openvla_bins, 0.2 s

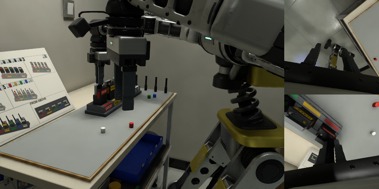R -172 -55 966, -4 96 28, 50 26 -83, 15. L -36 8 468, -4 96 28, -32 -28 91, 54. Base. Camera 1180, 4 -96 -28

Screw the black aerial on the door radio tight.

128 128 128 130 115 125 22 128 128 128 128 128 128 126 128 128 128
